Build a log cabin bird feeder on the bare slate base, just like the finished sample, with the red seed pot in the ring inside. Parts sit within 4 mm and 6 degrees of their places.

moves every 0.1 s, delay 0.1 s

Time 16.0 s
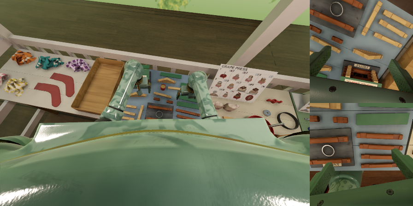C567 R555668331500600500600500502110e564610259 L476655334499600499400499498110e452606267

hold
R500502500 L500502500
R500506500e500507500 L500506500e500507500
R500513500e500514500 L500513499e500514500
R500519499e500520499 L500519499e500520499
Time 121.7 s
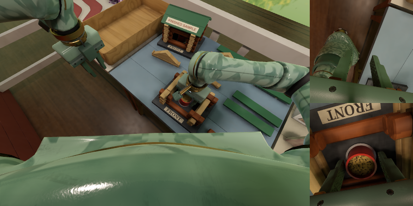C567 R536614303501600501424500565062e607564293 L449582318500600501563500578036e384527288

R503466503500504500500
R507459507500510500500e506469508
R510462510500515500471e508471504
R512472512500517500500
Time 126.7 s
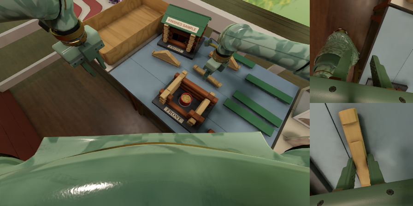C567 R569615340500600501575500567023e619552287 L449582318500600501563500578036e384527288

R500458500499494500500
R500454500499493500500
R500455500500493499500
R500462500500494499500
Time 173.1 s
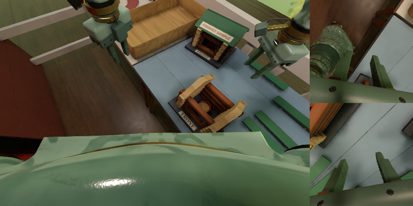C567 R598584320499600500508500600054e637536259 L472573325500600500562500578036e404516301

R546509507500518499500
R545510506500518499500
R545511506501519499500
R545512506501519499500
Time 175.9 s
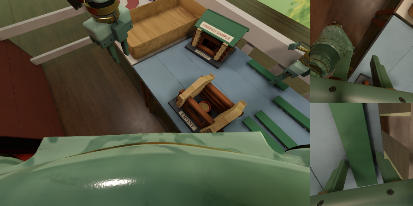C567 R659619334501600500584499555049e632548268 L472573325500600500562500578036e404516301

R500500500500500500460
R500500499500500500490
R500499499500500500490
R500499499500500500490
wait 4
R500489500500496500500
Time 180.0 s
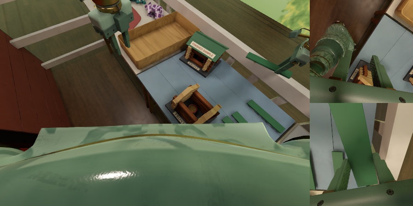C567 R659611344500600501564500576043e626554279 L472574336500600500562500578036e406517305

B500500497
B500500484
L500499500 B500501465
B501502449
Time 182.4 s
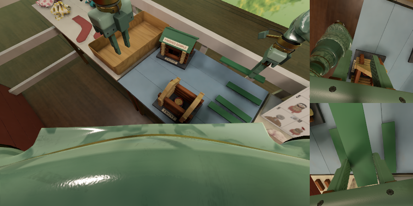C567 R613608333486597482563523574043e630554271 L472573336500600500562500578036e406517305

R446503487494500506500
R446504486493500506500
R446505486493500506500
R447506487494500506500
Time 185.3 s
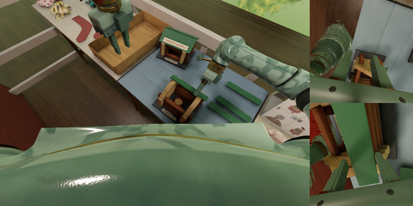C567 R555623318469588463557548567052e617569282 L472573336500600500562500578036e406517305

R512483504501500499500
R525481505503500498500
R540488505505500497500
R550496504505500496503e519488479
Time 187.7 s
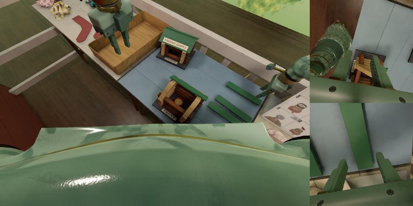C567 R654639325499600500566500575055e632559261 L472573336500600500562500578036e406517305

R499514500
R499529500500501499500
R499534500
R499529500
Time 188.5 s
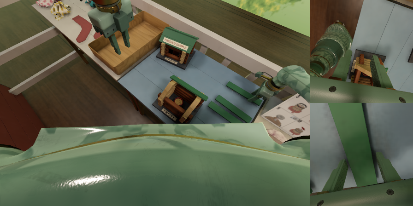C567 R653655326500600500566500575055e627568266 L472573336500600500562500578036e406517305

hold
R500500500501500500460
R500500500500500500460
R500499499500500500460
R500499499500500500490
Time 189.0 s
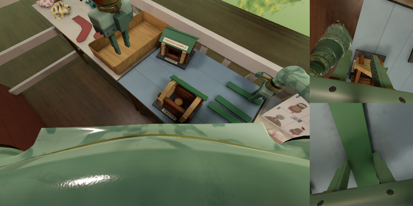C567 R654655326500600500566500575043e627568266 L472573336500600500562500578036e406517305

R500500500500500500490
R500500500500500500490
hold
hold
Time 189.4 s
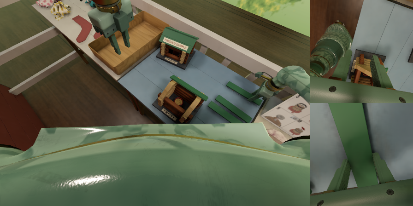C567 R654655326500600500566500575043e627568266 L472573336500600500562500578036e406517305

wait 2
R492487498499500500500
R484475497498500501500
R472469494497500503500
R461470493495500505500
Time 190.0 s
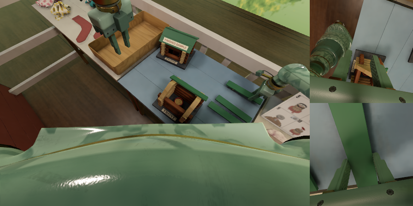C567 R649648325500600499566501575043e631563261 L472573336500600500562500578036e406517305

R454472492494500505500
R453474493494500505500
R451475492494499506500
R451475492494499506500
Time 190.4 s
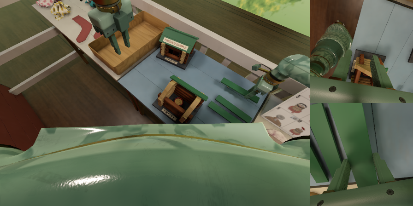C567 R630637322494599492566510575043e634557259 L472573336500600500562500578036e406517305

R451476492494500505500
R451477492494500505500
R450478492494500506500
R450478492494500506500
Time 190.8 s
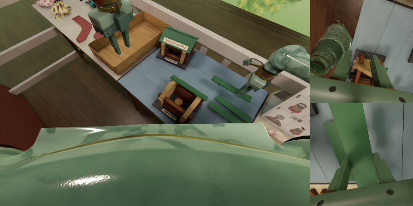C567 R610627319487598484564521574043e634555260 L472573336500600500562500578036e406517305

R450479493494500505500
R449480493494499505500
R448481492494499505500
R448481492494500506500
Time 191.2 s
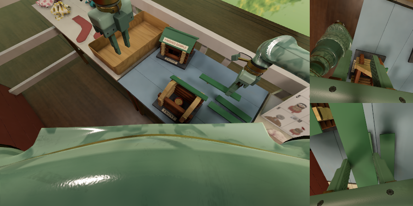C567 R589619316480595476562531572043e631557266 L472573336500600500562500578036e406517305

R448482492494500506500
R448484492494500505500
R449487492494499505500
R449489492494499506500
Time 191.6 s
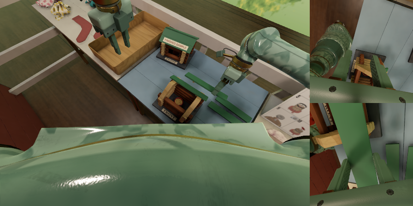C567 R567612313474591468559541569043e626561275 L472573336500600500562500578036e406517305

R455493493495500505500
R466497495496500504500
R481499497
hold
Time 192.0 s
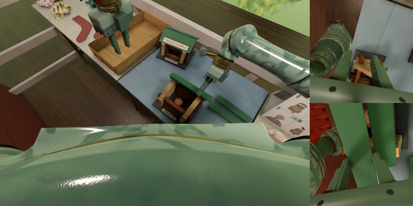C567 R550610311469587462556550567043e620565282 L472573336500600500562500578036e406517305

hold
hold
hold
R498505498500501500500
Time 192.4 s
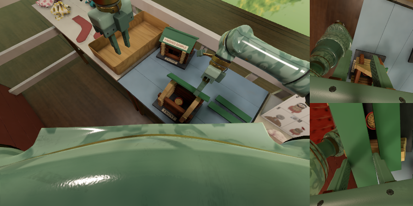C567 R549610311468587462556550567043e620565282 L472573336500600500562500578036e406517305

R496510497
R495512495
R495512495
R496509496
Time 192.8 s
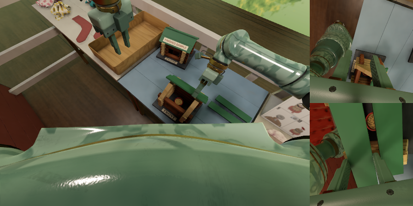C567 R548614309468587462556550566043e619568281 L472573336500600500562500578036e406517305

R498505497
hold
R500500499
hold
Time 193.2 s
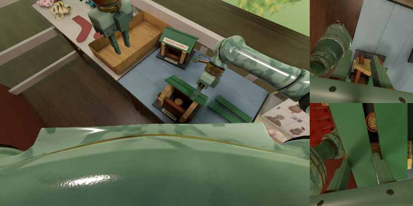C567 R547616308468587462556550566043e618568281 L472573336500600500562500578036e406517305

hold
R500500500500500500510
R500500500500500500505
hold
hold
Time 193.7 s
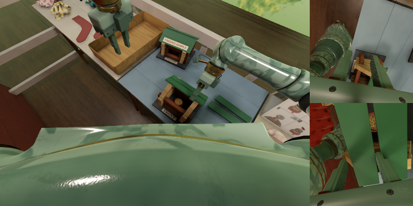C567 R547616308468587462556550566048e618568281 L472573336500600500562500578036e406517305

R501493501501500499500
R503482503503500497500
R504478504507501494500
R503485504510501491500
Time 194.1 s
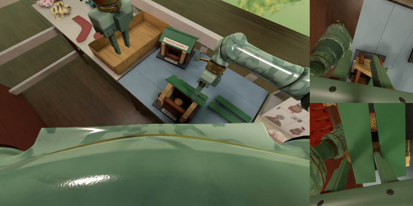C567 R548611309470589465558546567048e620565282 L472573336500600500562500578036e406517305

R502492502512501489500
R501495502513500489500
R501495502514501489500
R502495501514501488500
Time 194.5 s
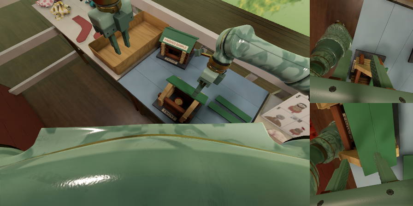C567 R549608311485597482564524573048e619562285 L472573336500600500562500578036e406517305

R502496501512501489500
R501497501510500491500e494499508
R501497501507500494500
R500498500
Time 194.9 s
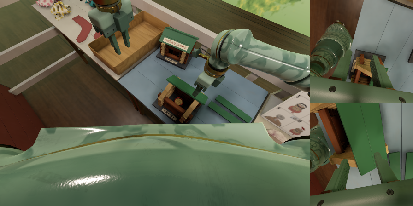C567 R549607311499600499567502574048e617560288 L472573336500600500562500578036e406517305

hold
hold
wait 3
R501500499
hold
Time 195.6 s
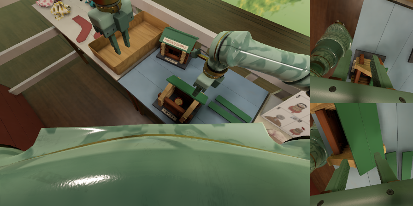C567 R549606311500600500567500574048e617560288 L472573336500600500562500578036e406517305

hold
hold
B496499500
B486497499
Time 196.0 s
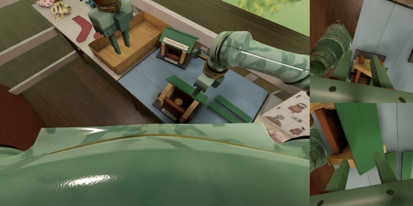C567 R550606311500600500567500574048e617560287 L472573336500600500562500578036e407517305

R500500498 B472494499
B459491500
B449489500
B444488500
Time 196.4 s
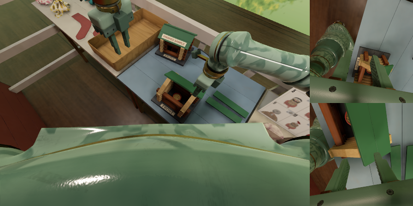C567 R549607311500600500567500574048e618560285 L472573336500600500562500578036e407517302

B444487500
B449489500
B458491500
B472494500
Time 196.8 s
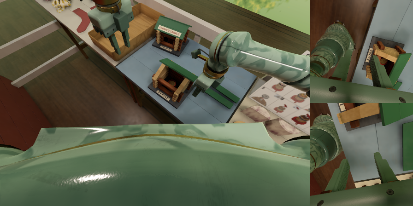C567 R549607311500600501567499574048e617560289 L472573336500600500562500578036e406517306

B486497500
hold
hold
hold
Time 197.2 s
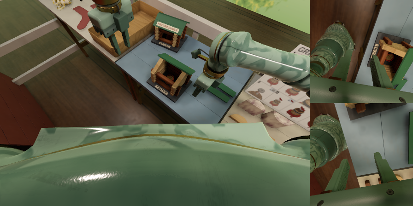C567 R549607311500600500567500574048e617560288 L472573336500600500562500578036e406517305

hold
R513502502500500500506
R527506507
R540511511
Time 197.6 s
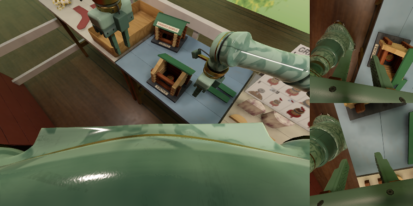C567 R553607312500600500567500574054e621560284 L472573336500600500562500578036e407517305

R545515511
R547519511
R547521512
R545523512
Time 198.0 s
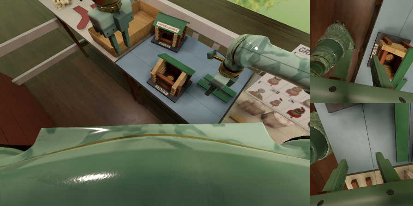C567 R572614317500600500567500574054e629558271 L472573336500600500562500578036e406517305

R544524512
R544526512
R543527511
R542528511
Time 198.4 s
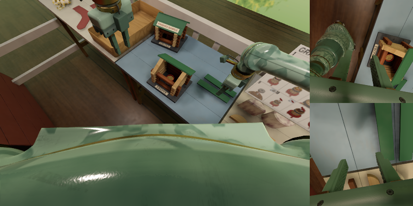C567 R591625322500600500567500574054e632557264 L472573336500600500562500578036e406517305

R540529510
R533527508
R524522506
R512512504
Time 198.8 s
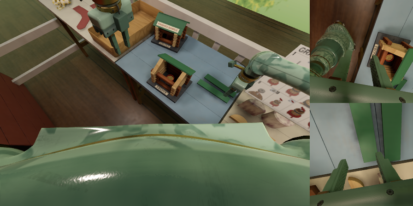C567 R607637326500600500567500574054e632559263 L472573336500600500562500578036e406517305

hold
R500500500
hold
R499502500
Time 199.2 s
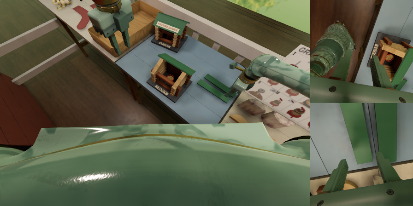C567 R609639327500600500567500574054e632559263 L472573336500600500562500578036e406517305

R494515505
R489529510500500501500
R491533508
R496530503
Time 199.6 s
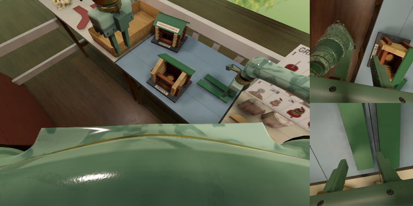C567 R606647330500600500567500574054e628566266 L472573336500600500562500578036e406517305

R499520500
R500510499
hold
R499501500
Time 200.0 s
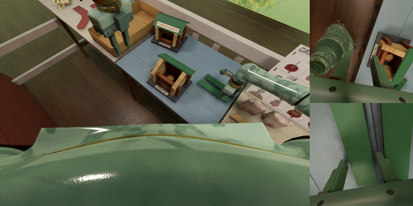C567 R606655330500600500567500574054e626569267 L472573336500600500562500578036e406517305

hold
R500500500500501500460
R500499500500501500460
R500499500500500500460
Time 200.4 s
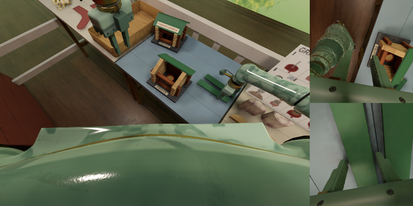C567 R606655330500600500568500574043e626569267 L472573336500600500562500578036e406517305

R500499500500500500490
R500499499500500500490
R500499499500500500490
hold
hold
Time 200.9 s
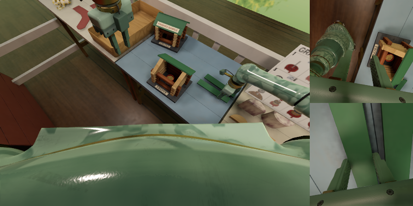C567 R606655330500600500568500574043e626569267 L472573336500600500562500578036e406517305

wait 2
R498485500
R495469500501500499500
R491456500
R487450500501499499500
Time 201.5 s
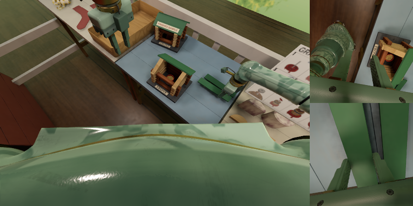C567 R604646330501600501568499574043e629564266 L472573336500600500562500578036e406517305

R484447501502499498500
R483447501502500498500
R480447501502500498500
R476450501503500497500
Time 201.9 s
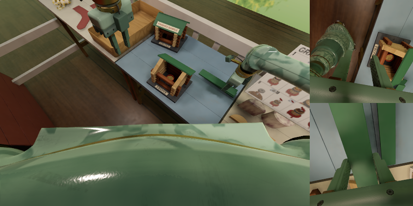C567 R598624330503600504567495574043e631556266 L472573336500600500562500578036e406517305

R467458501504499496500
R458467501506499495500
R452472502507499495500
R450476502507499494500
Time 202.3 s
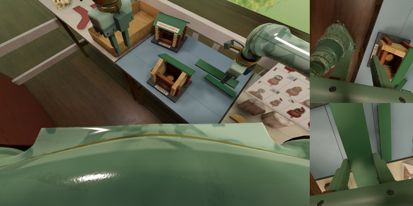C567 R583608331510599512566485574043e628556275 L472573336500600500562500578036e406517305

R448481502507499494500
R447488502507499494500
R448497502507499494500
R448506502507499494500
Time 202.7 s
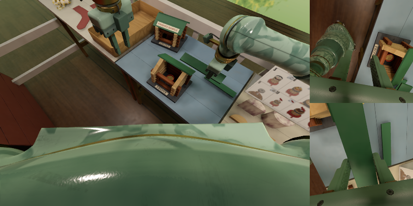C567 R561601332518596522563471573043e614557293 L472573336500600500562500578036e406517305

R449513502507499494500e452511534
R449517501507499495500e449513529
R450522500507499495500e448514523
R453524501507499495500e449515517
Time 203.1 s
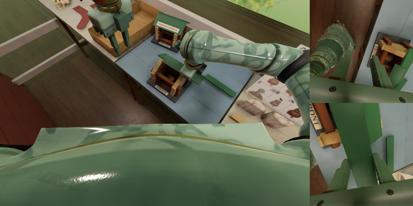C567 R539608333527591531559459570043e593562306 L472573336500600500562500578036e406517305

R462523501506499496500e456516510
R472519500504500497500e468515504
R485511499502500499500e483510500
R495504499e495504499
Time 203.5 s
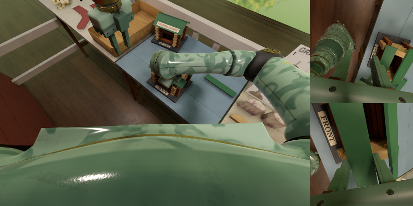C567 R524617333533587538555450567043e578567309 L472573336500600500562500578036e407517305

hold
hold
R503505502500501501500
R505510505
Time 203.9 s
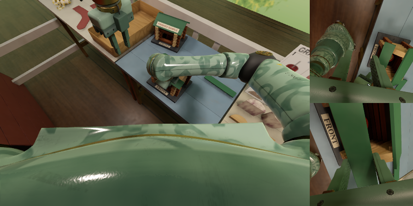C567 R524618334532587538556450566043e579568308 L472573336500600500562500578036e406517305

R506512506
R505511505
R504508504501500500500
R502505502
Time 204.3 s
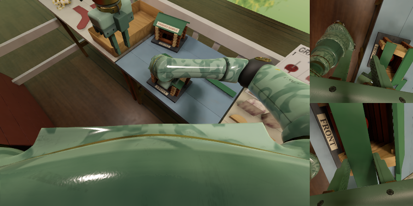C567 R526623336532587538556450566043e580572305 L472573336500600500562500578036e406517305

hold
hold
hold
R500500500500500500510
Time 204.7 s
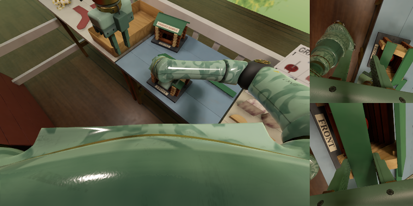C567 R527623336532587538556450566043e581572305 L472573336500600500562500578036e406517305

R500500500500500500509
hold
hold
R502492498
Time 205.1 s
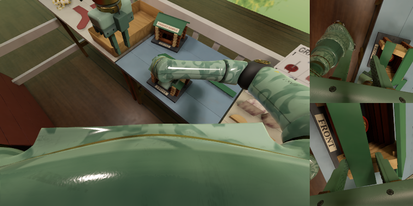C567 R527623336532587538556450566052e581572305 L472573336500600500562500578036e406517305

R504478496499500501500
R515468496498501502500
R531467498496501503500
R545474500494501505503e548485486
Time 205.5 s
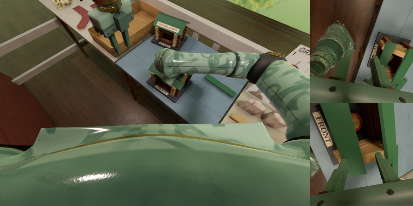C567 R533612335530589536558454567052e589564307 L472573336500600500562500578036e407517305

R552484500494501506500e553494475
R555495500494502505500e551500467
R556506501493502505500
R555514501493501505500
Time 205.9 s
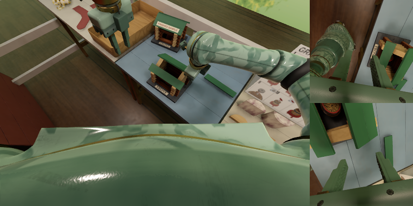C567 R559610336521594525563467570055e610563293 L472574336500600500562500578036e406517305

R554517500494501505500
R553518500494501505500
R553519501494501506500
R553521501494501506500
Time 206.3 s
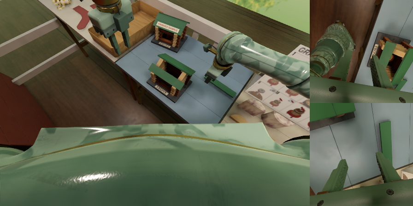C567 R578617336515597517566477571055e624562278 L472574336500600500562500578036e406517305

R552521500494501505500
R551522500494501505500
R550523501495501505500
R550525500495501505500
